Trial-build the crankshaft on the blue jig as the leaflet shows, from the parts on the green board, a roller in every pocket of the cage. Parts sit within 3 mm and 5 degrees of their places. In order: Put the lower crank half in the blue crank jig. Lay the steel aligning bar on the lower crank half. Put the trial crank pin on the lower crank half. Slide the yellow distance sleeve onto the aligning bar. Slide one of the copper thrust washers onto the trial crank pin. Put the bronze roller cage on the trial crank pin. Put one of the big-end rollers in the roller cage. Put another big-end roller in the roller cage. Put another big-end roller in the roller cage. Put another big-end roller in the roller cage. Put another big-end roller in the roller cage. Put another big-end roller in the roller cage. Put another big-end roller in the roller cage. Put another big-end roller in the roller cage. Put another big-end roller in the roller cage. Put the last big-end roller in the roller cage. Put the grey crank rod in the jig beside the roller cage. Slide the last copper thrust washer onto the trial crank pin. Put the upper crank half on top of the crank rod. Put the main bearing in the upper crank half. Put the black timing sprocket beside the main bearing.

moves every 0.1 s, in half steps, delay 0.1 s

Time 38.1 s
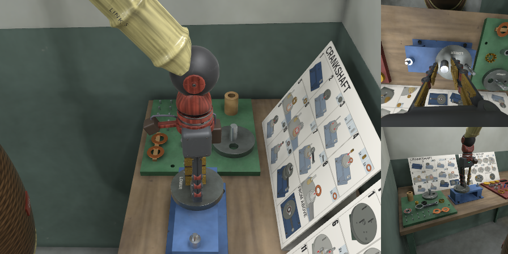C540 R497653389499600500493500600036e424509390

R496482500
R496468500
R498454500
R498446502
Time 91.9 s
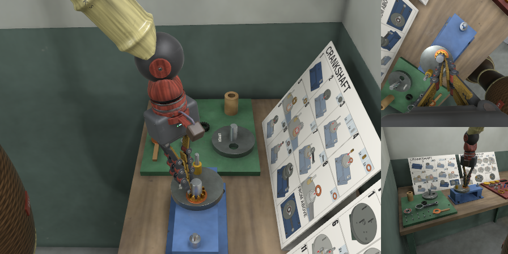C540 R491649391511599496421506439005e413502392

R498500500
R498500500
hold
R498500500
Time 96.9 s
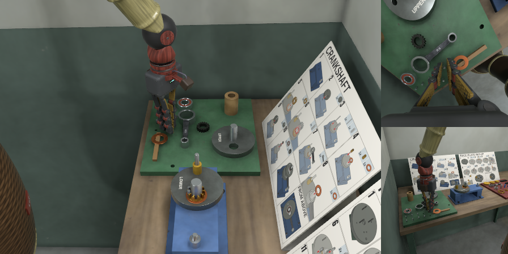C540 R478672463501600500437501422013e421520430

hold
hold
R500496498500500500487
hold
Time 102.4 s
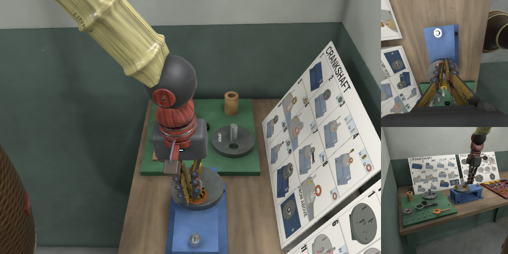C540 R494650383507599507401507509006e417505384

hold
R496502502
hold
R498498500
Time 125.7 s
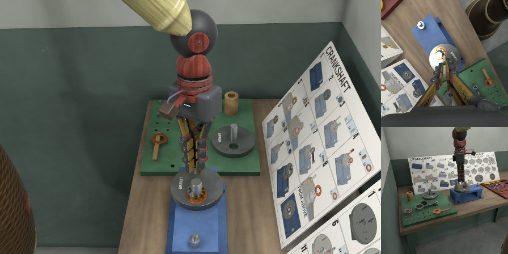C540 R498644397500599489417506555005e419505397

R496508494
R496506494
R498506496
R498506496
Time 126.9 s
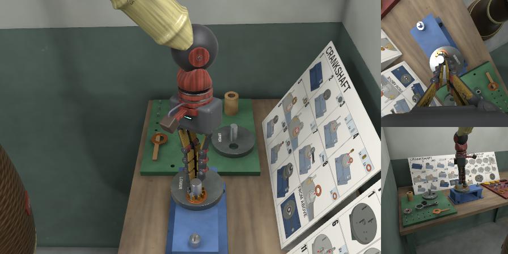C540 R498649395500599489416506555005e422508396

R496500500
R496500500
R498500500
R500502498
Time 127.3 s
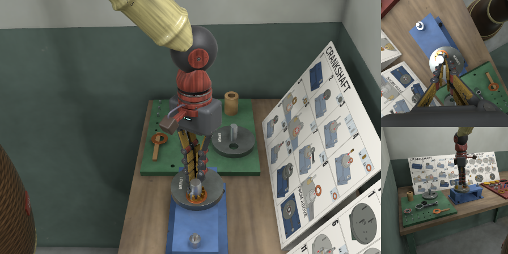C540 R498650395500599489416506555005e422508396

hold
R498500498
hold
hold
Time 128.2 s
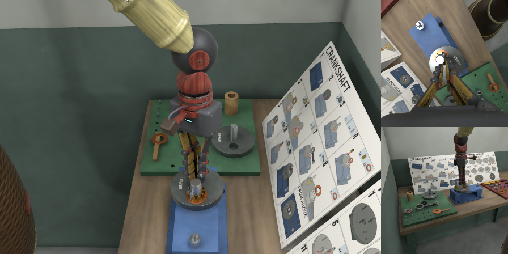C540 R498651395500599488416506555005e423509396

hold
hold
hold
hold
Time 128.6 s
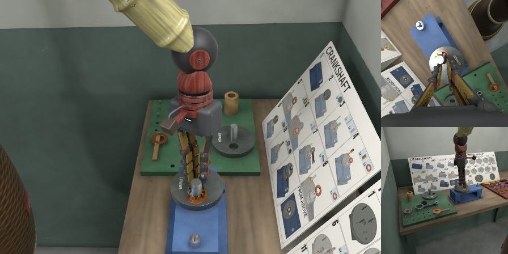C540 R498651395500599488416506555013e423509396

hold
R500478502
R500458504
R500436508502498498500
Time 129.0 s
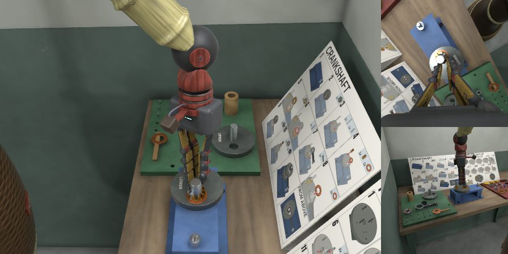C540 R498650395500599488416506555013e422508396

R492432516502496500500
R479446554502486502500
R467468594502476502500
R458496619502468504500
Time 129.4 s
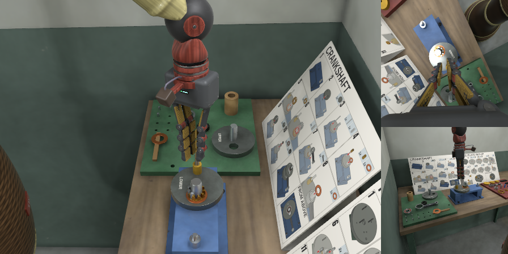C540 R496637402500599489413506549013e415502398

R454514625504466504500
R454532623504466504500
R456540619506468502500
R456546617506468502500
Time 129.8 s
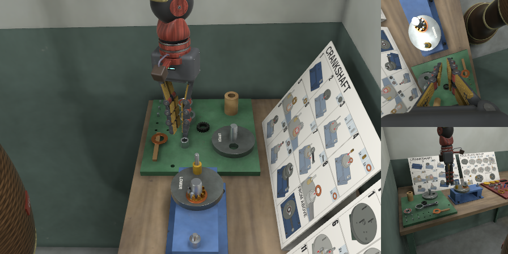C540 R487641428501600491404503527013e412502408

R457548615506468502500
R456548615508468502500
R459550615508468502500
R459552615508470502500
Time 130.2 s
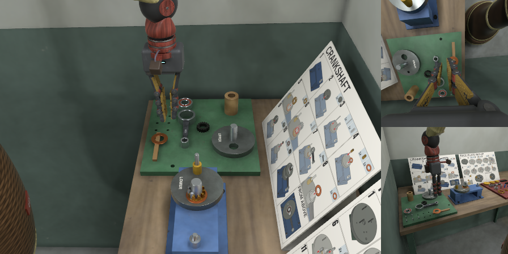C540 R479651452501600494400501505013e412506420

R459554611508470500500
R463552602508472500500
R467546586506476500500
R475532564506482500500
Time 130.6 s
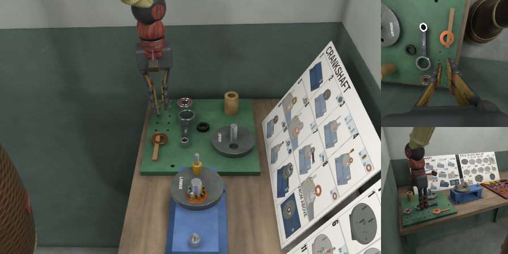C540 R471662474501600497401501485013e413514433

R483522542504488500500
R492510520504494500500
hold
hold
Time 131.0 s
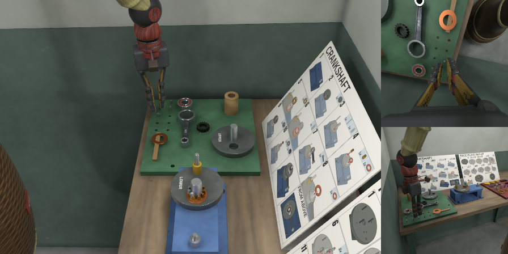C540 R468667483501600499403501478013e413518439

hold
hold
hold
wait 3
R498510496
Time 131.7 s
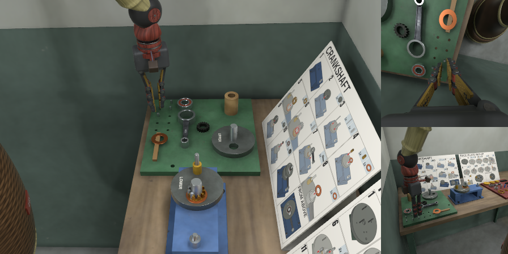C540 R468667483501600500403501478013e413518439

R498522496
R498526496
R500518498
R498510498
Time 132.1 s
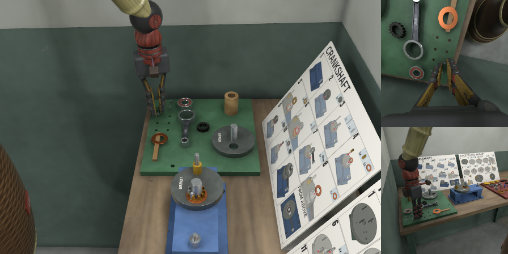C540 R469671482501600500403501478013e415520440

R496506498
hold
hold
R500496498
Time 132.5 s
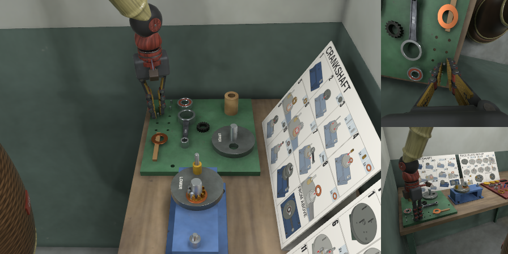C540 R468673483501600500403501478013e415522441

R500496498500500500487
hold
hold
hold
hold
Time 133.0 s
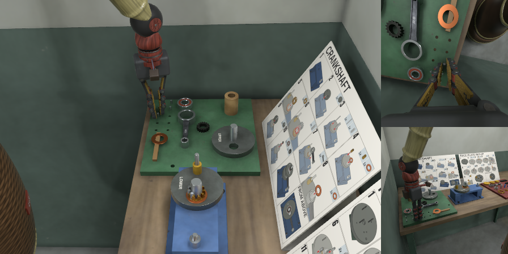C540 R468673483501600500403501478010e416522441

hold
hold
hold
hold
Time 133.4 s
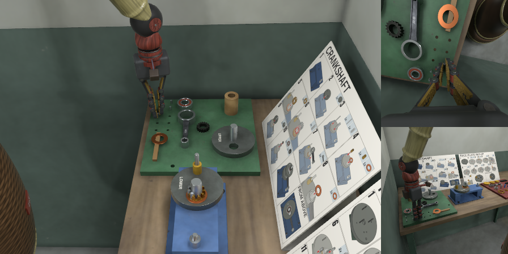C540 R468673483501600500403501478006e416522441

hold
hold
hold
R498476496
R500456492
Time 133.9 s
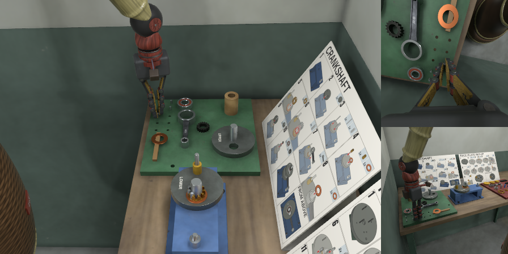C540 R468673483501600500403501478006e416522441

R508448472500512500500
R519452444498524502500
R533450416498538502500
R543442401496546502500
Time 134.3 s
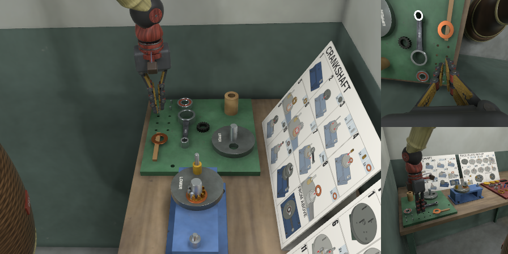C540 R471663475501600499401501488006e414516436

R543438389496552502500
R546438385494554502500
R544440383494554502500
R546442383492554502500
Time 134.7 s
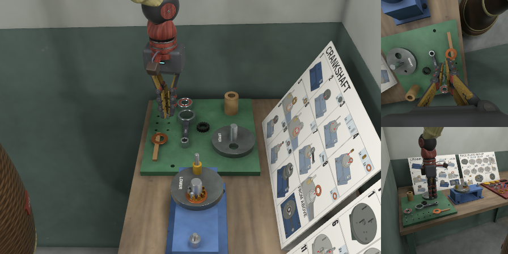C540 R480652453499600497403499525006e414509423

R548444383492554500500
R550446381492556500500
R548448379494556500500
R550452377492556500500
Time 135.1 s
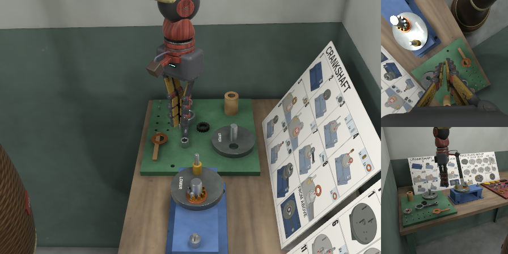C540 R490641429497600495420500560006e415504411

R550464377492558498500
R548484381492556498500
R537522400492546498500
R527554428494532498500
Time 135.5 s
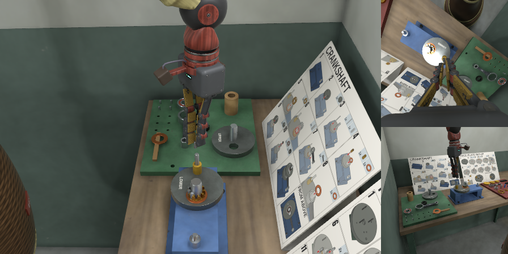C540 R500635404495600493449504586006e418504400

R515564458494520500500
R508546478496510498500
R500524494498504498500
R498504498
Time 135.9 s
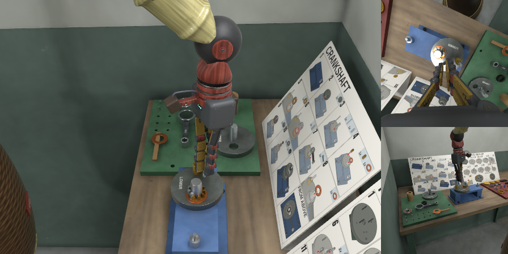C540 R503647396493599491461506592006e426511396

hold
hold
hold
hold
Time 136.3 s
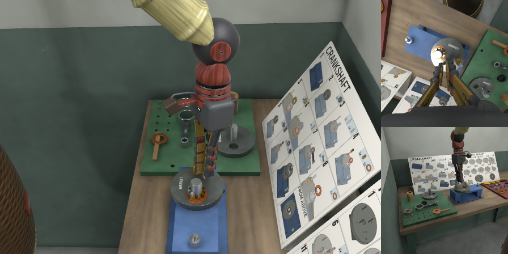C540 R503647396494599491461506592006e426511396

R498498502
hold
R498498502
hold
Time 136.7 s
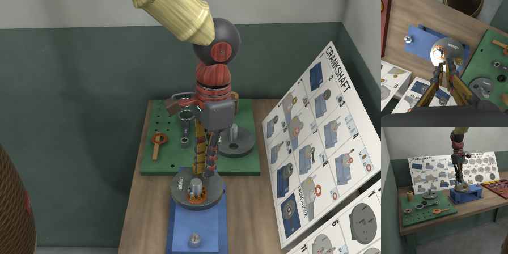C540 R503647396494599491461506592006e427511396

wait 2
R496498498
R494498494500502500500
R492500490
R490500488500504500500
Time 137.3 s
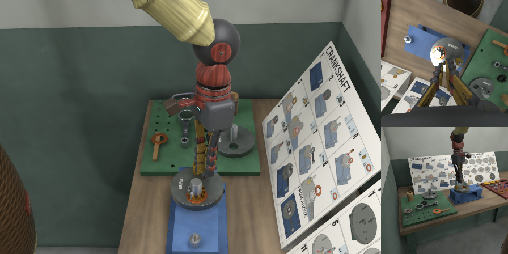C540 R503648396494599491461506592006e427511396

R490500490
R492498492
R494498494500502500500
R496502494
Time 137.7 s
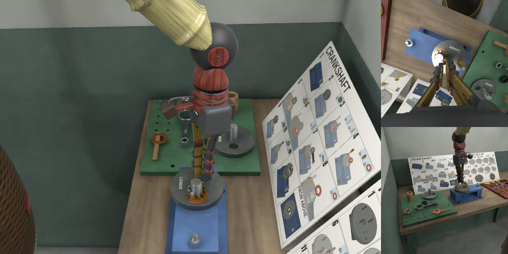C540 R502648394494599491463506593006e426511395

R496504496
R496504498
hold
R498500500
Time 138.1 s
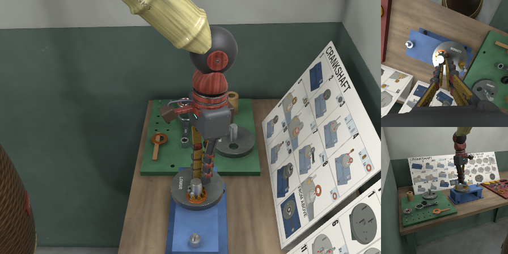C540 R501649393493599491464506593006e427511395

R498500500
R498502500
hold
R498502500
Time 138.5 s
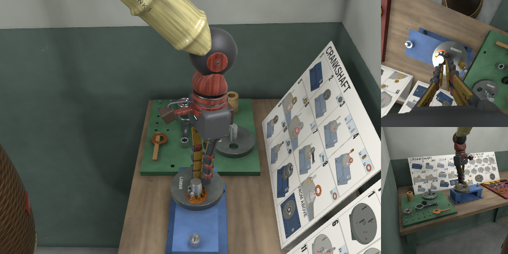C540 R501650393493599491464506593006e427512395

hold
R498500498
hold
hold
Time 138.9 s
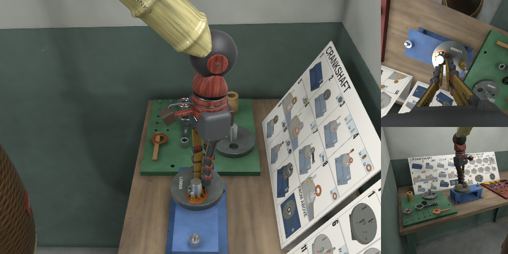C540 R502651393493599491464506593006e427512395

hold
hold
hold
R496496500
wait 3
R498496500500500500510
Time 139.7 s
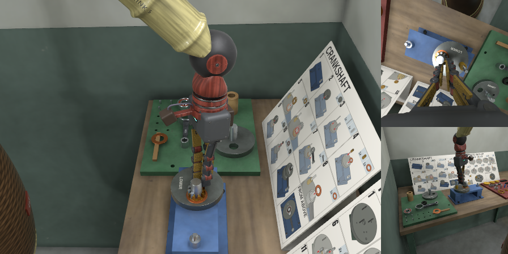C540 R501651393493599491464506593006e427512395

R498496500500500500507
hold
hold
hold
hold
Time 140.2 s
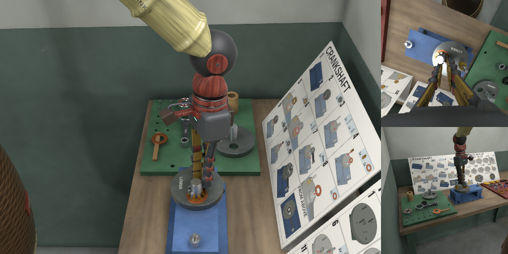C540 R501651393493599491464506593013e427512395

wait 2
R500478500
R500458504
R500440512500500498500
R490438524
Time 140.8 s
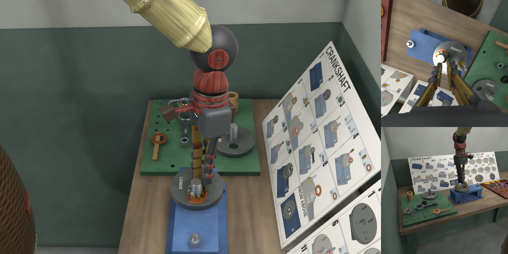C540 R502649393493599491464506593013e426510395

R479448556502504498500
R469462590
R460484613502506498500
R458498619504506498500
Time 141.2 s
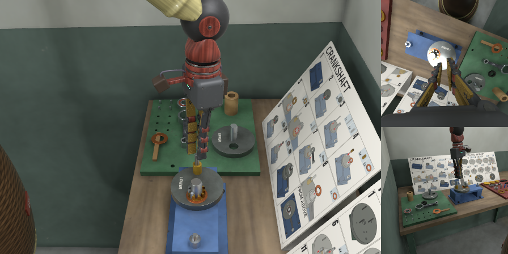C540 R499638401495600492465506594013e419504399

R458518617504506498500
R461530613504506498500
R461540613504506498500
R461540614506506498500
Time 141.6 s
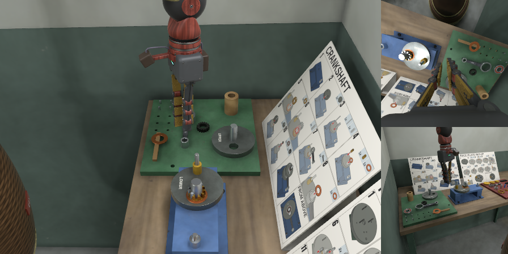C540 R490640428496600493469505595013e415504409

R459542611506504498500
R461542612506504498500
R461546610504506498500
R463546610506506498500
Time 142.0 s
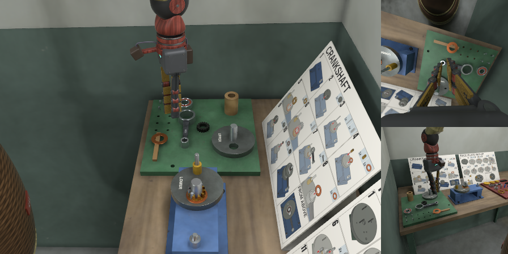C540 R482649452498600496472504596013e415508421

R461548607506506498500
R465546606
R467544596504504498500
R473540582506504498500
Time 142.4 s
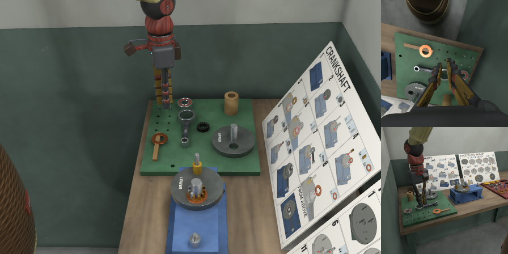C540 R475659475499600497476502597013e415515434

R479530558
R486518538504502498500
R492506518
hold
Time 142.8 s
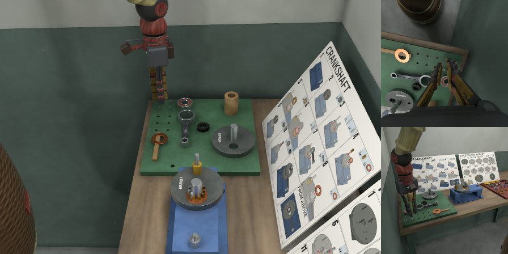C540 R471665488500600499478501598013e414520442

hold
R500498496
hold
hold
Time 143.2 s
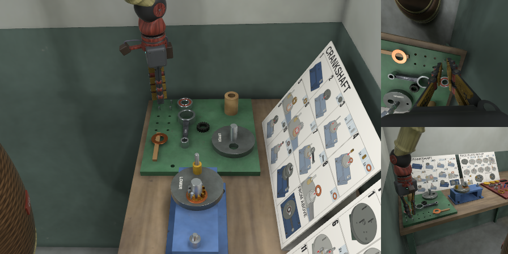C540 R470666489500600500479500598013e414521442

hold
R500496496
hold
hold
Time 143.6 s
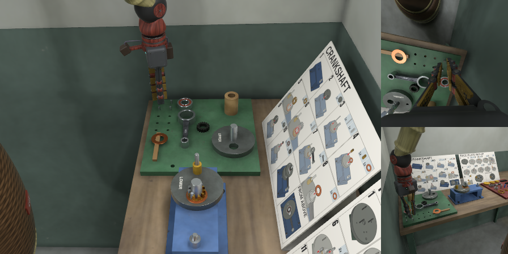C540 R471666489500600500479500598013e414521442

hold
R500510498
R500524498
R500528498
R500520498
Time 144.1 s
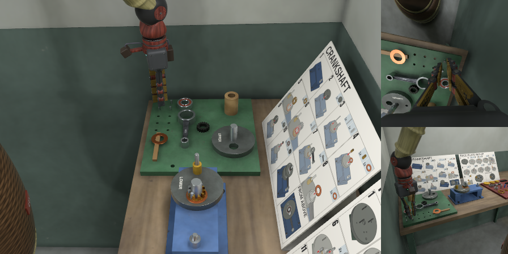C540 R471669489500600500479500598013e415523443

R498510498
R498504496
R498500498
hold
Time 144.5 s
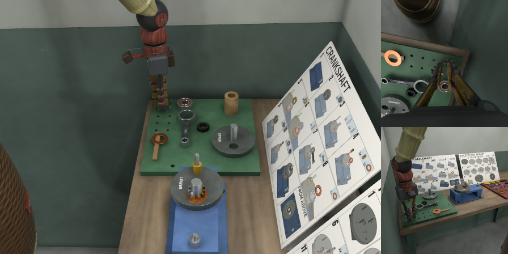C540 R471673489500600500479500598013e417525444

hold
R498496498500500500487
hold
hold
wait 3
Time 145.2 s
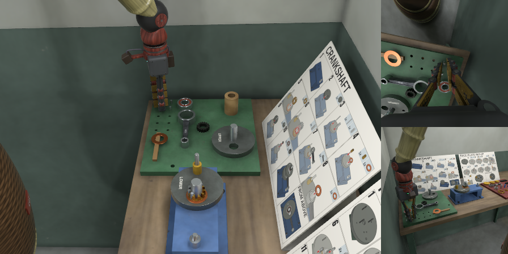C540 R471673489500600500479500598013e417525444

hold
hold
hold
hold
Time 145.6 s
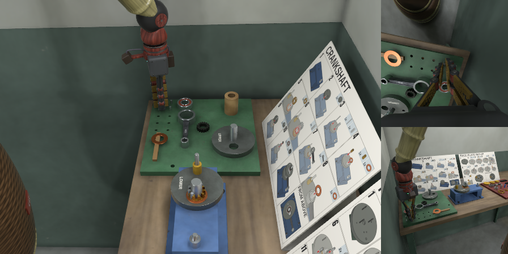C540 R471673489500600500479500598007e417525444

hold
hold
hold
hold
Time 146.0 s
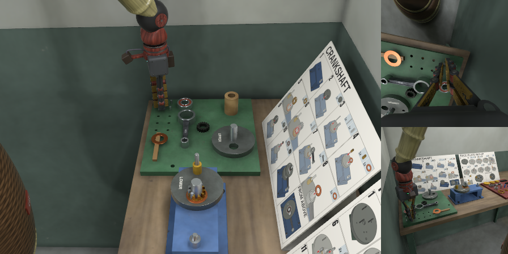C540 R471673489500600500479500598006e417525444

hold
hold
hold
R498494496
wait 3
R498476498
R500458494
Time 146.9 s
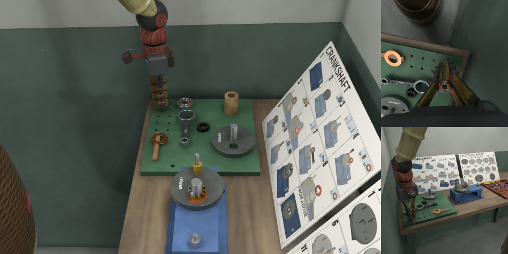C540 R471673489500600500479500598006e417525444

R508448472500504500500
R517454444500508502500
R529452418500510504500
R537448400498512504500
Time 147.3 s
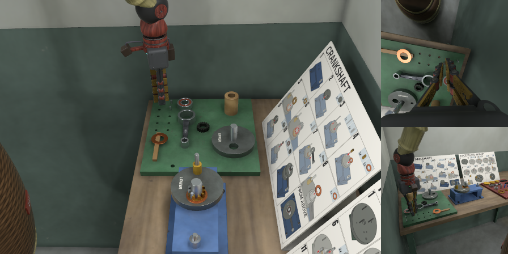C540 R472664484500600500481500598006e415519439

R541446391498514504500
R539444386496516504500
R540446385496516504500
R540446383496514502500
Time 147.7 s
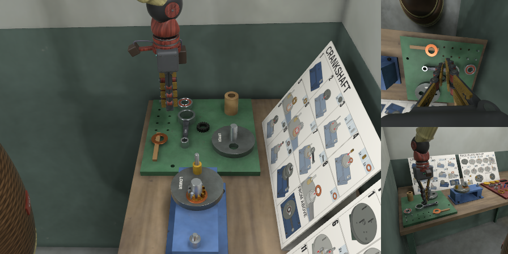C540 R479656466497600500489499599006e416512426

R542448383496514502500
R544448383496516504500
R544452383496516504500
R544454381496514504500
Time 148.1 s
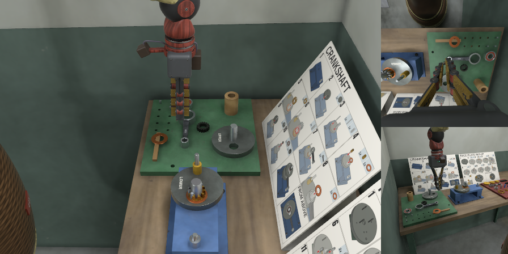C540 R489644439495600499501501600006e417507413

R542454381496514502500
R544458379496516502500
R544480379496516502500
R544504383496516504500
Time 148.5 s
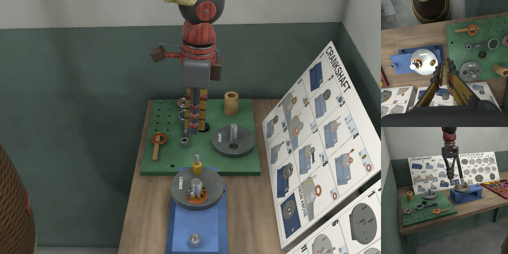C540 R497636418493600498511502599006e419504401

R535536402496512502500
R525558428496508500500
R513558454496506500500
R506540474
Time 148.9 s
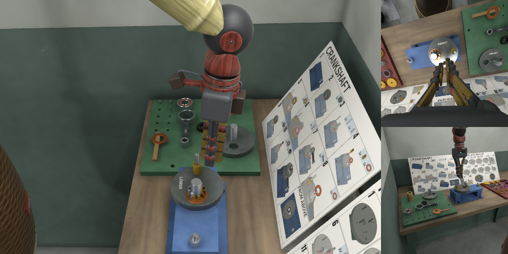C540 R506641395490599498521504598006e427510393

R502518490
R498504498
hold
hold
